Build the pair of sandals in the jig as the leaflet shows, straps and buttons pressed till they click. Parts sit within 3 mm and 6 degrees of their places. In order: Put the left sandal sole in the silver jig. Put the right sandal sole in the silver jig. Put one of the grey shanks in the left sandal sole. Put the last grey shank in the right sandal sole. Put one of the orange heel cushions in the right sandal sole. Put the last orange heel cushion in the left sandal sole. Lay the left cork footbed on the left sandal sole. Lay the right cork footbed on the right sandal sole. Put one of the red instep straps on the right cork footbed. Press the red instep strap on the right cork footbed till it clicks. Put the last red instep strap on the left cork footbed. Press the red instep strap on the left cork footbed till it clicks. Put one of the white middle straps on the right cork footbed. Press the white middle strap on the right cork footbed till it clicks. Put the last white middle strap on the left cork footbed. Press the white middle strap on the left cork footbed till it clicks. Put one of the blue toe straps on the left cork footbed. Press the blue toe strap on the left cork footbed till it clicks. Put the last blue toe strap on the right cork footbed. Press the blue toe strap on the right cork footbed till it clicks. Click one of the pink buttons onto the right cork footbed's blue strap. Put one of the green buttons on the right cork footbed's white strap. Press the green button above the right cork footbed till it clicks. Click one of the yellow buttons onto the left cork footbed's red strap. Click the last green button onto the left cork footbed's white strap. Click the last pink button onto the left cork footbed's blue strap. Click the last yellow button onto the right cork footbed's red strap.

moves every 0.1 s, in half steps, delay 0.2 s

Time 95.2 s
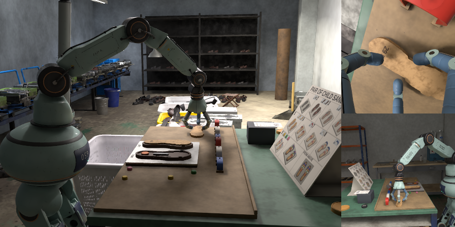C512 R530604649504598521483521404051t500466635i530517635m471516634e464491608

hold
hold
R500502500t500511497i490494497m509495498
R500504500t500503499i497498499m503499499
Rt500503498i497498497m502499498
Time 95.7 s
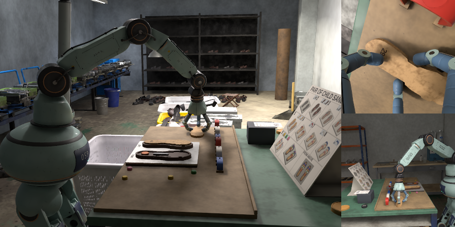C512 R530606649504598521483521404051t500467635i530517635m471516634e464492608

Rt500497501i497499498m502499499
Rt500498500i493497497m506497497
Rt500501500i492496497m508496497
hold
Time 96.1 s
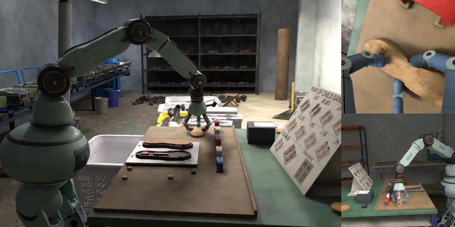C512 R530607649504598521483521404043t500470634i525514633m475514633e464492608

hold
R500484500
R500464500
R498440499
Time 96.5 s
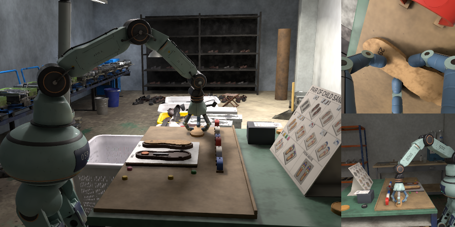C512 R530606649504598521483521404040t500472633i525512633m475512633e464492608

R498426499
R496432494498496499500
R493452483498490499500
R481476457497480501500
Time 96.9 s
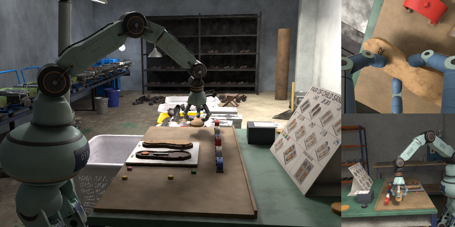C512 R530593648504598521483521404040t500472633i525512633m475512633e461485606

R471492432496470500500
R460498409494460499500
R453500395494452499500
R452500390494450499500
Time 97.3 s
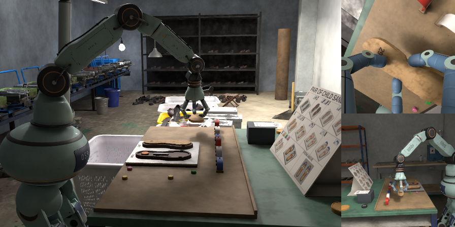C512 R525588637501598519501519402040t500472633i525512633m475512633e457478601

R451500387495448502500
R450500389495448502500
R450502389495448502500
R451502387496450503500
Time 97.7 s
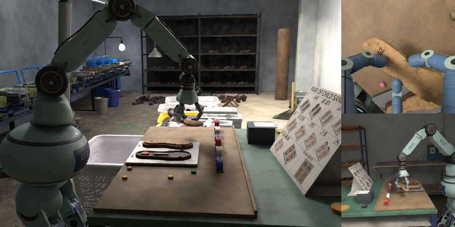C512 R514588613496599515538515409039t500472633i525512633m475512633e452470591

R452500388498450504500
R452500388498448504500
R451500387498448504500
R452500390498448504500
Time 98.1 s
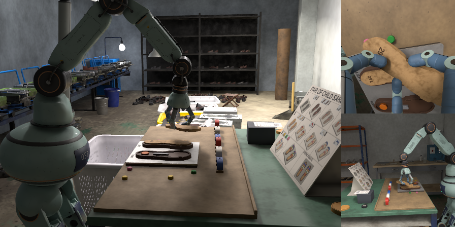C512 R502588589490599511569515429039t500472633i525512633m475512633e448465581

R451500387498448504500
R452500390499450506500
R454502393501452507500
R463504413502460505500
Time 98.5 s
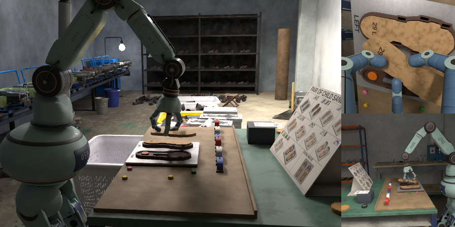C512 R491588564485599506591517461039t500472633i525512633m475512633e444462571

R472510435500470504500
R485526462498482504500
R494542484
R500544496
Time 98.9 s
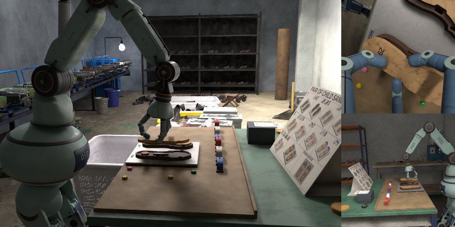C512 R483590548480598504597520487039t500472633i525512633m475512633e442461563

R501532498
R500516500
hold
hold
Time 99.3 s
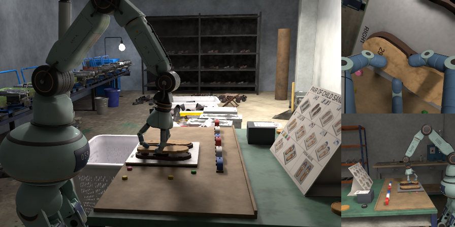C512 R483598546479598503597521488039t500472633i525512633m475512633e447466561

hold
R503504499497498501500
R503510499
R503510499499500502500
R500506500
